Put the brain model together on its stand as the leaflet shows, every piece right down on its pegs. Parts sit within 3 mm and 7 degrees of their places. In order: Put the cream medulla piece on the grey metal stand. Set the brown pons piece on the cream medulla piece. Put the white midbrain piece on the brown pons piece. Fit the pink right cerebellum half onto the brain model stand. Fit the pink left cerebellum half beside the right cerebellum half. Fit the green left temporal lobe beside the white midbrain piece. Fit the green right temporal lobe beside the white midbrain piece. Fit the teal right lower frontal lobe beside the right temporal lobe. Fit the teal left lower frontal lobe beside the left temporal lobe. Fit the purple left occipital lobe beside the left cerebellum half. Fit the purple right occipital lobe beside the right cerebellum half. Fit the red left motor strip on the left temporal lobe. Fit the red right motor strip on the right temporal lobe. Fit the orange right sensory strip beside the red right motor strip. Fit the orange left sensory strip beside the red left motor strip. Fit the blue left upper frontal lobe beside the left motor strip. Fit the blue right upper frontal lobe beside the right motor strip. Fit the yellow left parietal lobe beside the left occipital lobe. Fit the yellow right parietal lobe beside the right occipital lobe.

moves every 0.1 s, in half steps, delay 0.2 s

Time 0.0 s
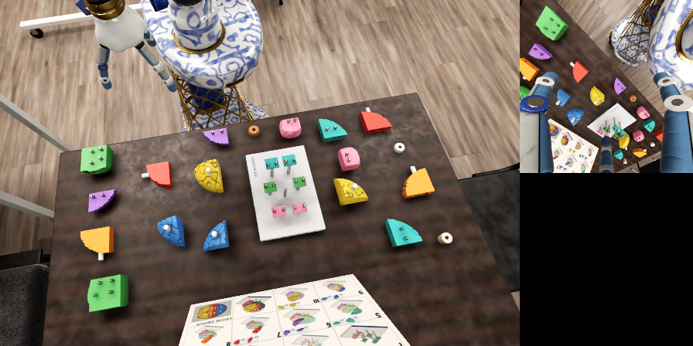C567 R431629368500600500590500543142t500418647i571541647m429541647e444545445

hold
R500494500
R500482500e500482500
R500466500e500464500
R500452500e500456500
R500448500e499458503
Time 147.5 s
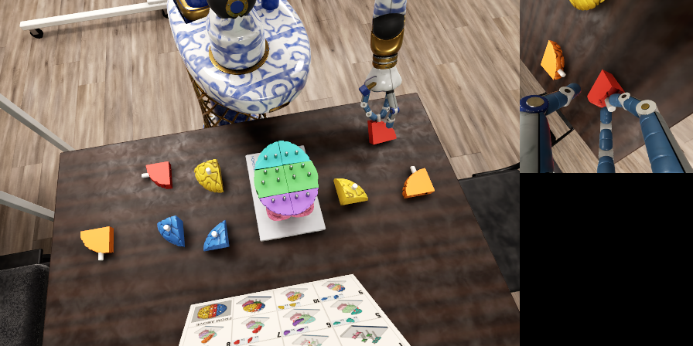C567 R580689373513587453476549584035t500450646i512506646m488506647e546559419

R513488451544500512500e464486318
R514492455547500512500e455508316
R512494461547500512500e453528334
R510498472537500509500
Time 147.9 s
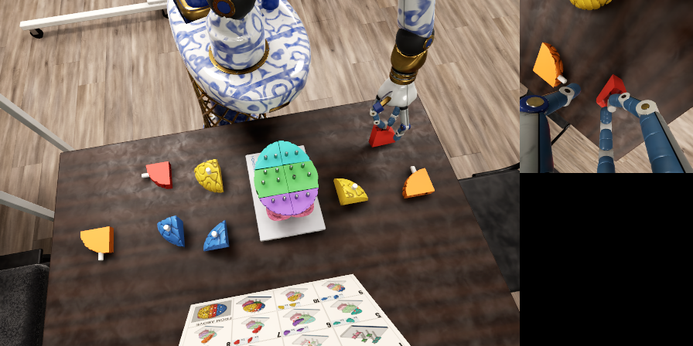C567 R583686363505597476474524593035t500450646i512506646m488506647e541554388

R505500482525500505500
R503502493513500501500
R502506499
hold
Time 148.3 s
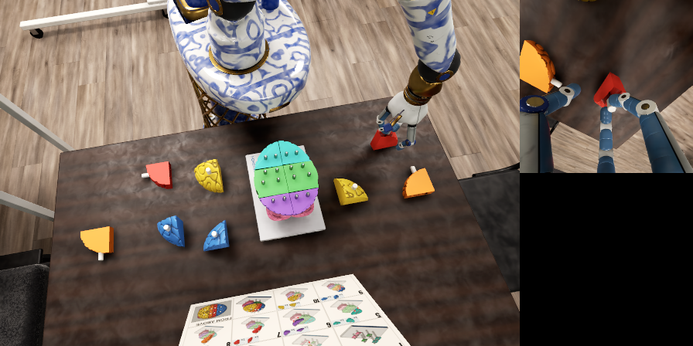C567 R584686358500600498473501596035t500450646i512506646m488506647e534559363

R500500500502500499500
hold
hold
Rt500511500i510506500m491505500
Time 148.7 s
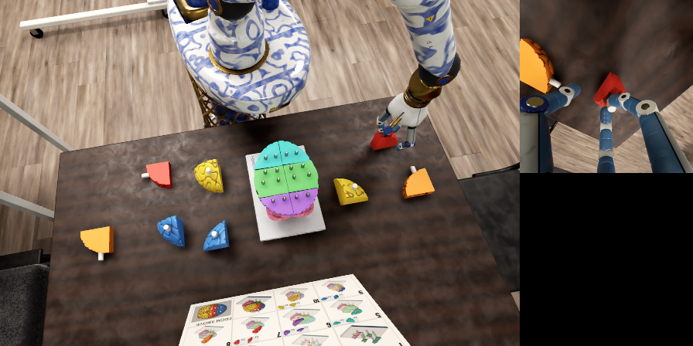C567 R584686358500600500473500596035t500450646i512506646m488506647e533560361

Rt500522501i509505499m491505499
Rt500521500
R500500500t500514500i510506499m491505500
Ri505504500m495503500
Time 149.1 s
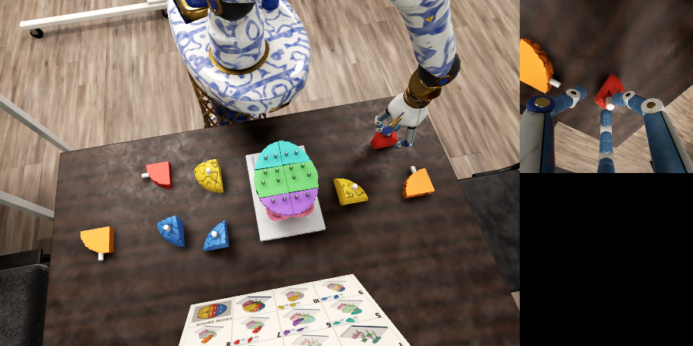C567 R584686358500600500473500596035t500464647i519509645m482509647e533560361

Ri502502501m497502500
Rm500501500
Ri499500501
Ri499500501
hold
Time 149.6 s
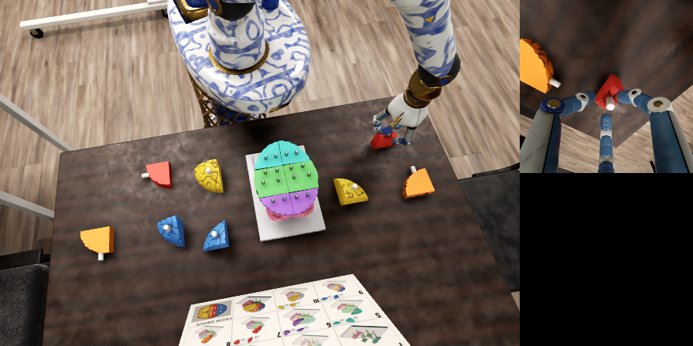C567 R584686358500600500473500596038t500473647i524513646m477513647e533560361

hold
R498502504500504500500
R494502506500508500500
R496502508500510500500
R497502507500508500500
hold
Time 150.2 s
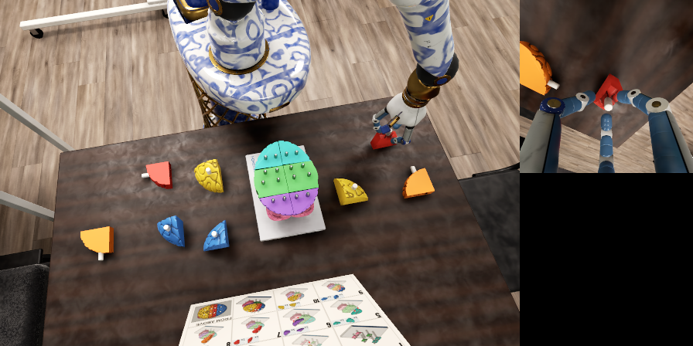C567 R584687359500600500477500597037t500473647i523513647m477513647e533560362

hold
hold
Rt500506500i496498500m504497500
hold
Rt500506500i496497500m504497500
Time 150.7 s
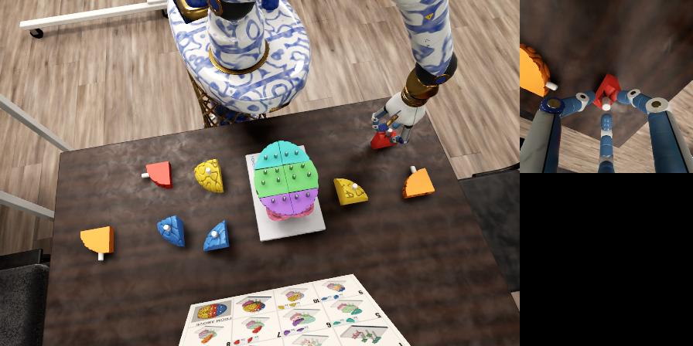C567 R584687360500600500479500598037t500473647i523513647m477513647e534560362

Rt500506500i495497500m504498500
Rt500506500m504498500
Rt500506500i495498500m505498500
Rt500506500i495497500m505498500
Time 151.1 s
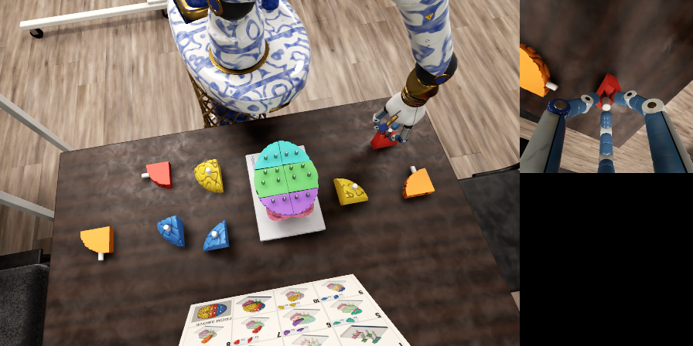C567 R584687360500600500479500598024t500481647i518510647m482510647e534560362

Rt500506500i495497500m505497500
Rt500506500i495497500m504497500
Rt500506500i495497500m505497500
Rt500500499i495497499m500500499
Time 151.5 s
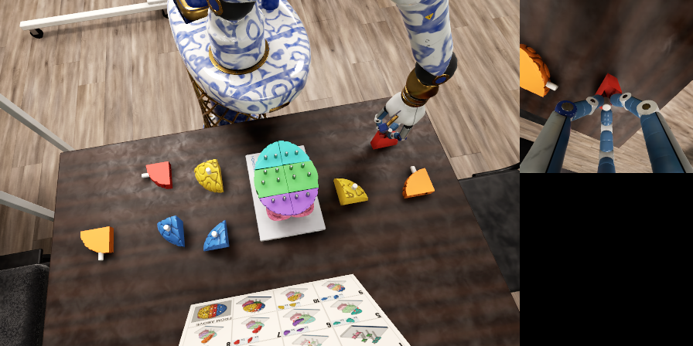C567 R584687360500600500479500598012t500488647i513507647m487508647e534560362

Rt500505497i496498497m505497497
Rt500511494i488493493m513492492
Rt500515493i486492491m517490491
R498490501500502500500t500513494m516490491
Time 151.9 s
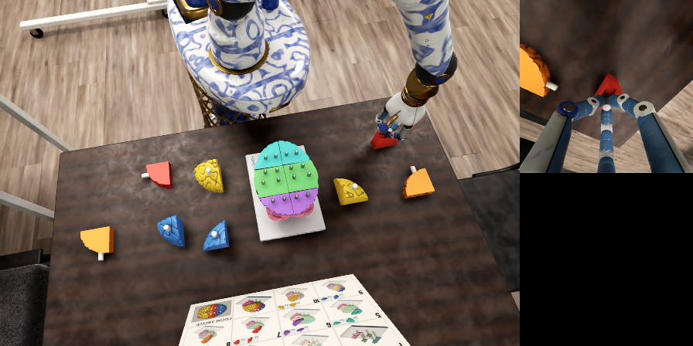C567 R584687360500600500479500598009t500489647i510506647m487508647e534560362

R497476499i486492491
R488466496500512500500
R471462488500532500500
R454460480500552500500t500513493i484491490m517488489
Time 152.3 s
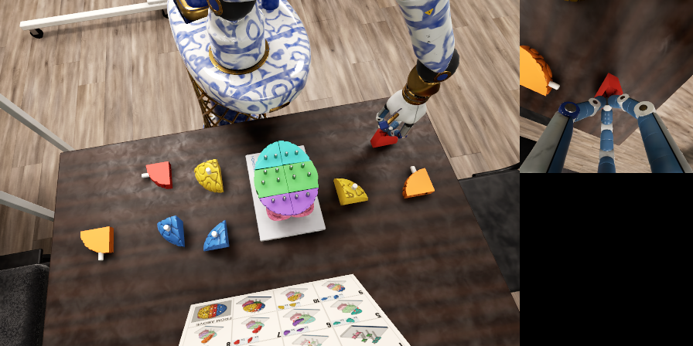C567 R583684360500600500481500598007t500491647i510506646m488508647e533558363

R442458474500564500500t500515491i482490488m519487487
R434456472501570502500t500516491i481489487m521486486
R432456473501574502500
R434458472501574502500t500516491
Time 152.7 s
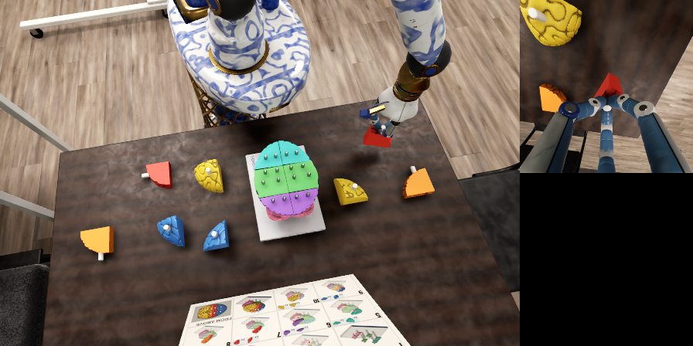C567 R571674355500600500527500596006t500491647i509505646m488508647e522547367

R434458472501574502500
R434458472501574502500
R434458472501574502500
R434458472501574502500
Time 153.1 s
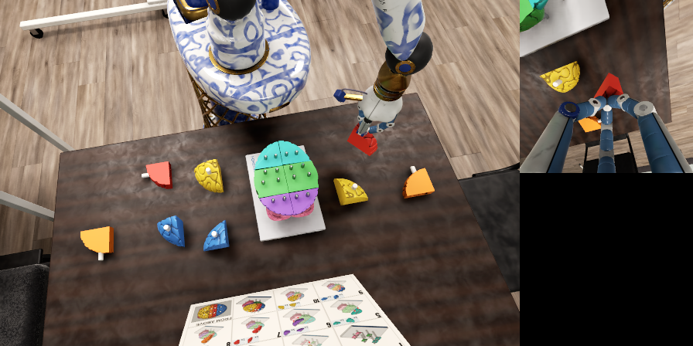C567 R558666350500600500569500572006t500491647i510505646m488507647e514541371

R434458472500574500500
R434458472500572500500
R434456472501572502500i480490487m521486485
R432460470501574502500
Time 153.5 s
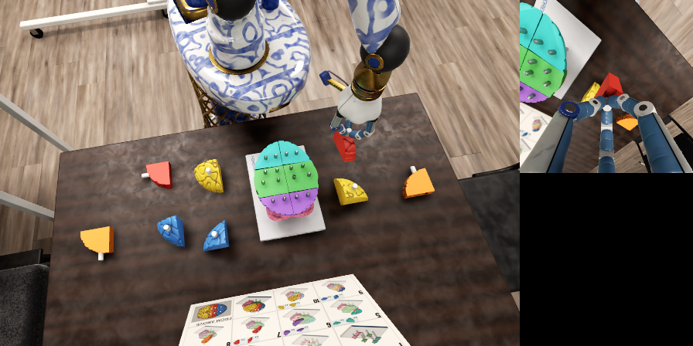C567 R544657344501600500597499525006t500491647i510505646m488507647e503534377

R432468470501574502500
R434476472501572502500
R434480472500572500500
R434484472500572500500
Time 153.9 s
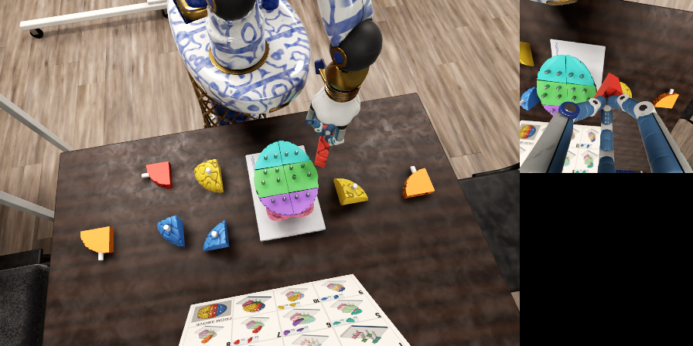C567 R530650338500600500596500471006t500491647i509505646m488507647e495530384

R432486473501574502500
R434490472501574502500
R434494472499572503500
R440502475499566503500
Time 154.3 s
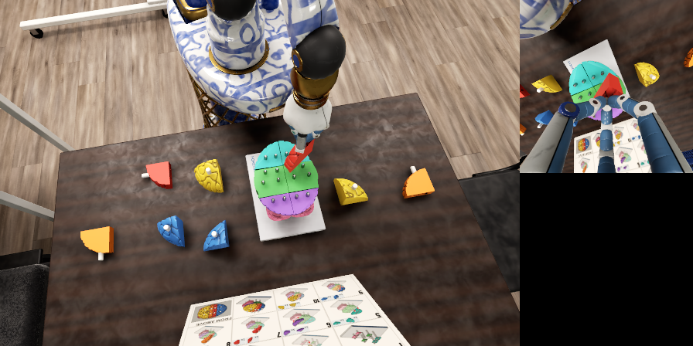C567 R515647332501600501567500426006t500491647i509505646m488507647e490529386

R450512478500556500500
R463516484500542500500
R475512490498528501500
R487506494498514501500
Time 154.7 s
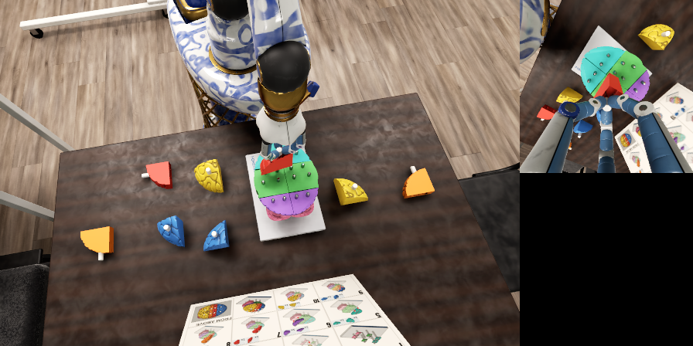C567 R502648327501600501524500403006t500491647i509505646m488507647e488529384

R494502499
hold
R500500500500500500500i480491487
hold
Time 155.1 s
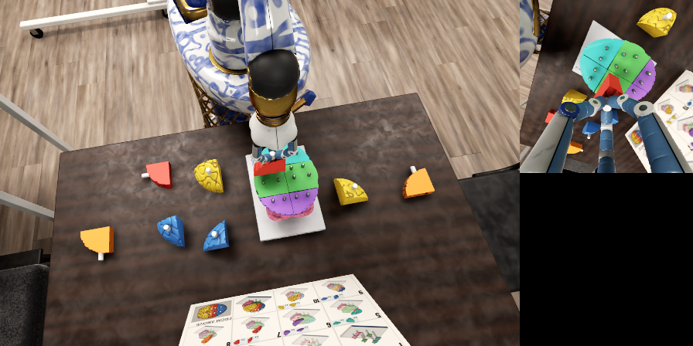C567 R501649326500600500518500402006t500491647i509505646m488507647e488529383

hold
hold
R503502501501498504500
R503506501501496509500
R503512501
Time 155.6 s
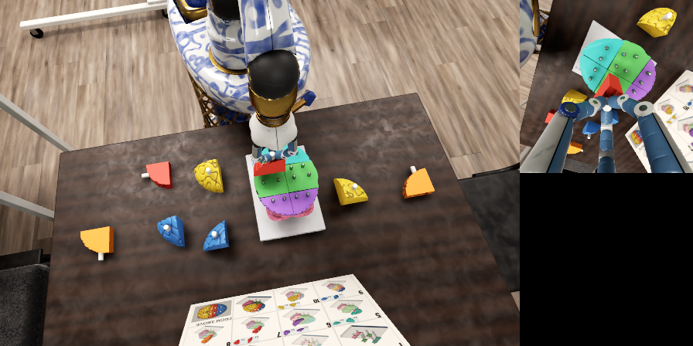C567 R501650326500600500518500402006t500491647i509506646m488507647e488529383

R501516502
R498518501
R500518500
R500518500
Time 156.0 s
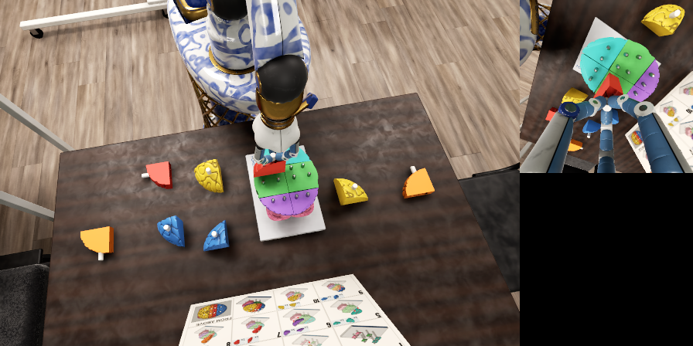C567 R501652326496600501519501402006t500491647i509506646m488507647e490530381

R500514500
R500508500
hold
hold
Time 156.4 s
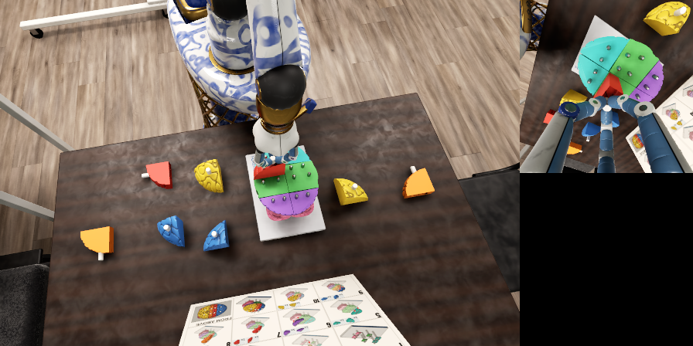C567 R501656326497600501519501402006t500491647i509506646m488507647e492531378

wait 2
Rt500508496i490495495m511493494
R499498498t500499500i499500500m501500500
Ri501500500m499500500
R500498500t500499500i501501500m499501500
R500496500t500499499i501501499m499501499
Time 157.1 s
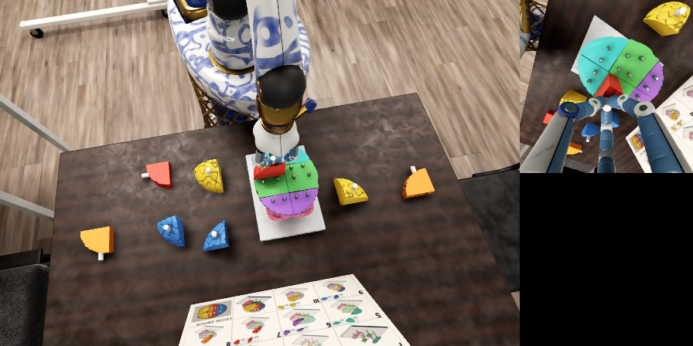C567 R501656326497600501519501402008t500490647i510506647m488508647e491531378

R500494500t500498499i502502499m498501499
R498486501t500490499i507504499m494503499
R498474501t500492500i508504500m495503500
R491450501502504499500i505502500m497501500
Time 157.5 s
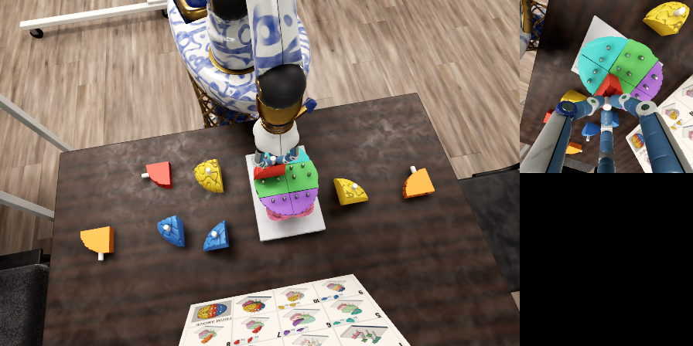C567 R501655326497600501519501402012t500488647i512507646m486509647e491531378

R479430502501510497500i501500501m500499500
R454436504501520494500m501499500
R431460505502530489500
R415498506504538488500
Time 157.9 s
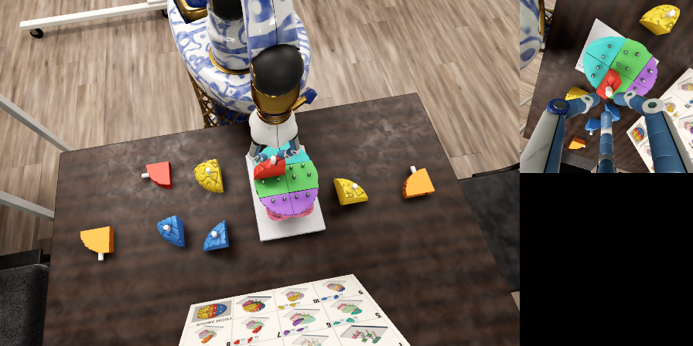C567 R499645327498600501516501401025t500480646i518510646m482511646e487528386

R408530506506542487500
R398554505507546486500
R389566506509550485500
R384572509510552486500
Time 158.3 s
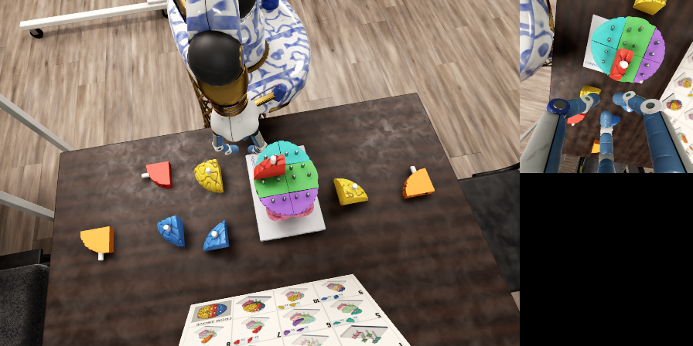C567 R483643328507600502490503401024t500480647i517510647m482510646e482528389

R384572509511550488500
R385570507513550487500
R386570508514550486500
R386572508516550487500
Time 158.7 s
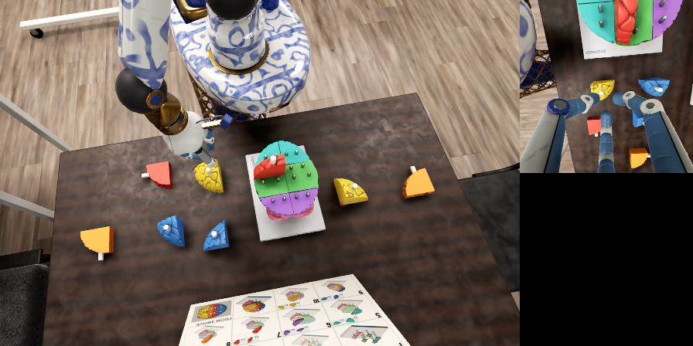C567 R459658330520598505455513411024t500480647i517510647m482510646e476534369

R386572508518550488500
R386572508518548488500
R386570508518548488500
R393566508521544488500
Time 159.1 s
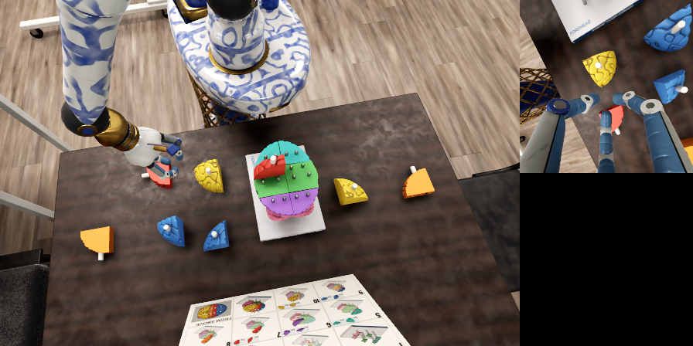C567 R435673332533594507429530436024t500480647i517510647m482510646e459549350

R402562507522540490500e421606471
R418554503517534493500e436594482
R436542504513528494500
R459526503509518496500
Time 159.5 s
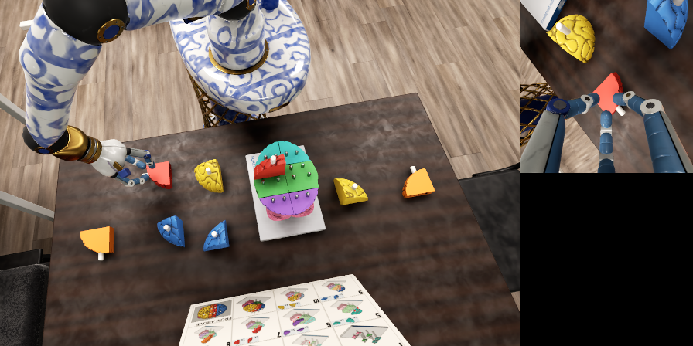C567 R412688335545589509417545468024t500480647i517510647m482510646e439572341

R476514499506510498500
R489506498
hold
hold
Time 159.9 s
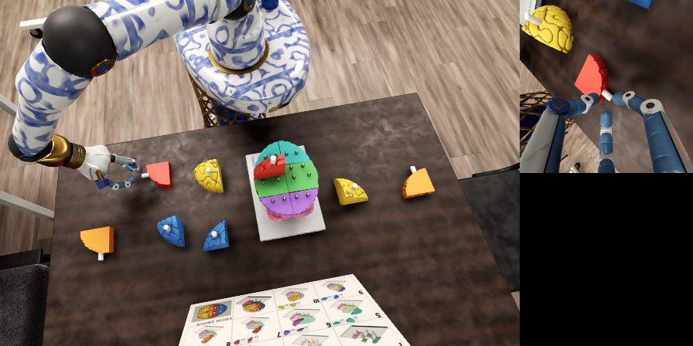C567 R402694335550586509415551484024t500480647i517510647m482510646e431585340

hold
hold
Rt500492500i501501500m499500500
Rt500491500
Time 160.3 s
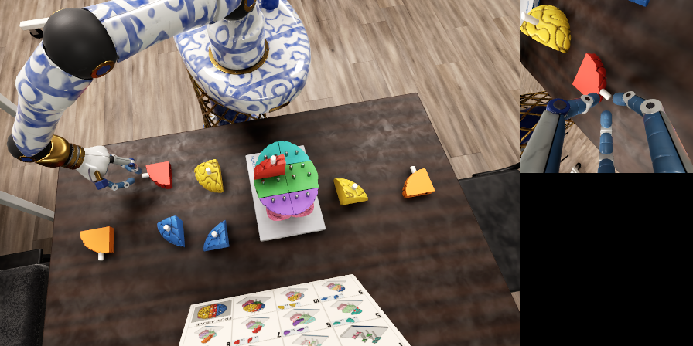C567 R402694335550586509415550484024t500480647i517510647m482510646e430585340

Rt500490501
Rt500489501
Rt500488501
Rt500489500
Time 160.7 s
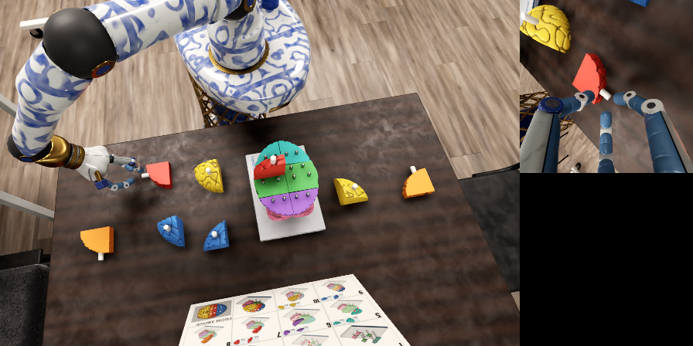C567 R402694335549586509415550484031t500471647i518510647m482510646e430585340

Rt500489500
Rt500489499
Rt500491499
hold
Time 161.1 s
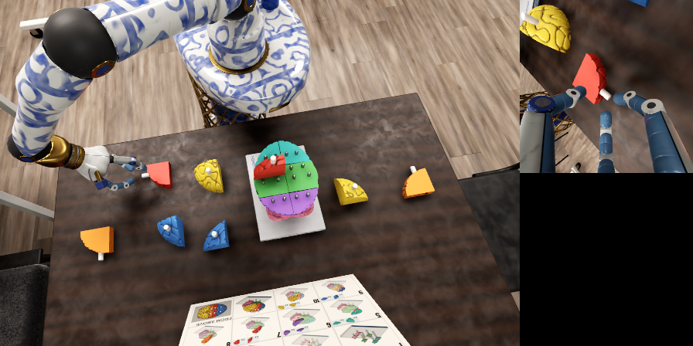C567 R402694335549586509415550484040t500457647i518510647m482510646e430585340

hold
hold
R506512506500502500500
R514522510
R519528511
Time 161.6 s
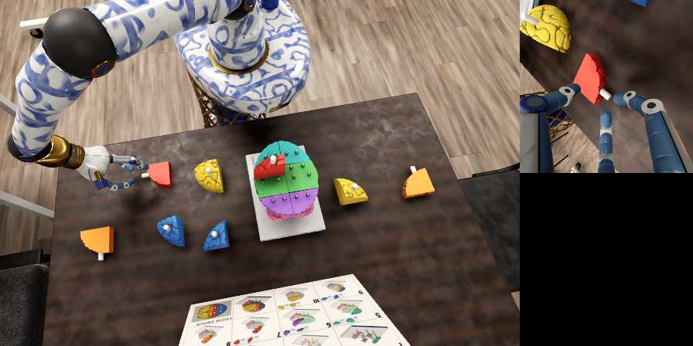C567 R402694335549586509415550484045t500450647i518510647m482510646e430585340

R520528508
R518526505
R512520504
R507510503
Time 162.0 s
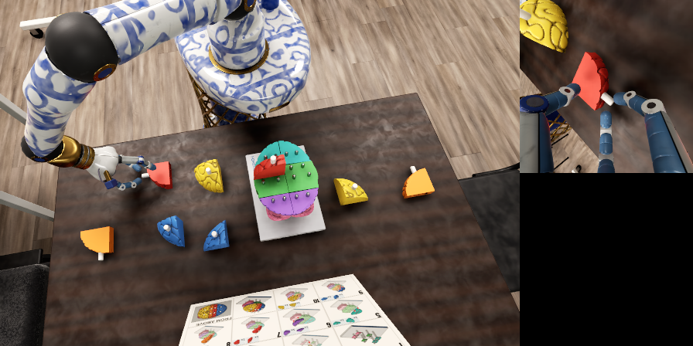C567 R405700337550586509415550485045t500450647i518510647m482510646e430586340

hold
hold
Ri494496500m507497500
hold
Rm506497500
